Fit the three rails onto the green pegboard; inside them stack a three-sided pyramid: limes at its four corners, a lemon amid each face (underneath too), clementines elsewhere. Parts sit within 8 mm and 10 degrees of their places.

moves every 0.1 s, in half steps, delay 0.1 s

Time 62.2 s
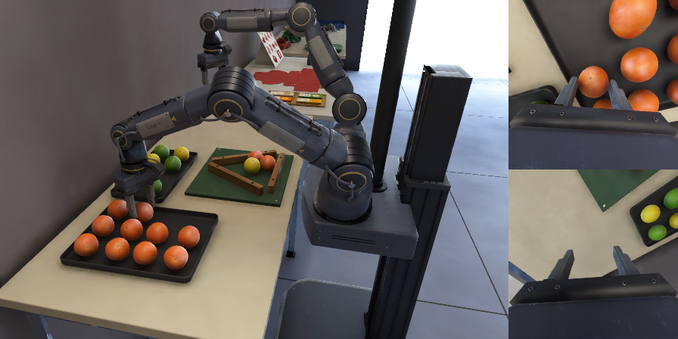C528 R460597599500600500433500426068e539534588 L423643468501600500443500418053e490552443

L552456558500498500500
L569468580500492502500
L581480592500486500500
L586488598500484500500e525468533
L586490600500482500500
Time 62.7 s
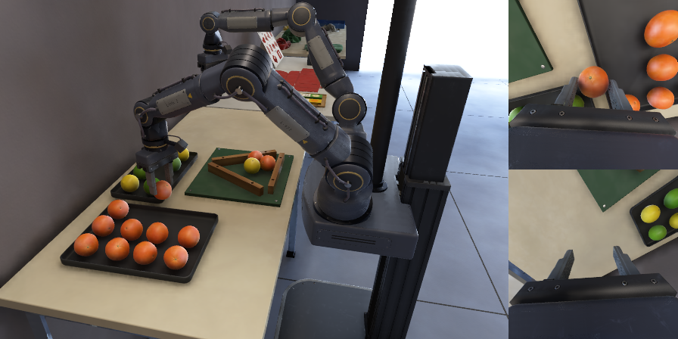C528 R461597600500600500433500426068e538534588 L438635486500600500449500414053e499541449

L586490600500482500500
L586490600500480500500
L583490596500480500500
L586490598502482500500
L583490596502482500500
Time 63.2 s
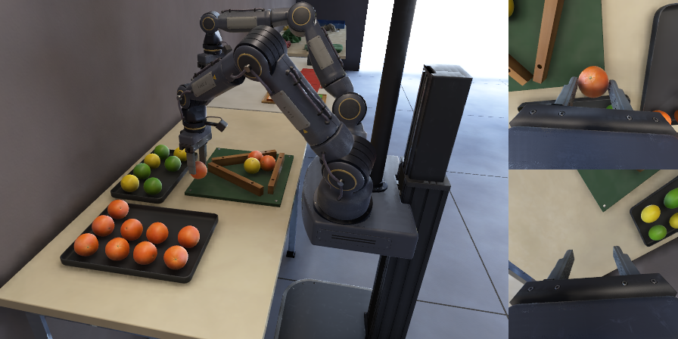C528 R461597600500600500433500426068e538534588 L463633515500600500466500406053e505534462

L583490596500482500500
L586494598500484500500
L583498592500486500500
L571514579
L552530560502496500500
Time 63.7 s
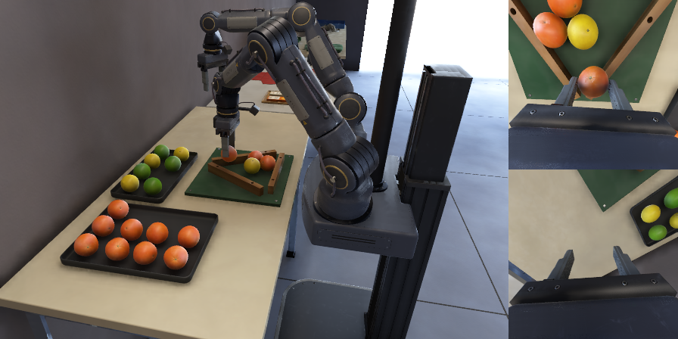C528 R461597600500600500433500426068e538534588 L482632538499600499479499402053e512533479

L531540534
L511540511
L502536498
L501530496500500500507
L501516496
